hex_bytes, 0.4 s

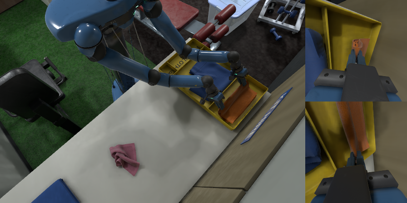R 393 1134 459, 52 75 -41, 50 -66 -56, 8. L 563 1133 627, 50 77 -40, 52 -63 -57, 9. Base. Camera 1206, -4 91 41, 100 4 0

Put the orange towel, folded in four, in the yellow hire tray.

7F26F181E89F7F3802F3D7FA6EB82587A7FE808F40800800800
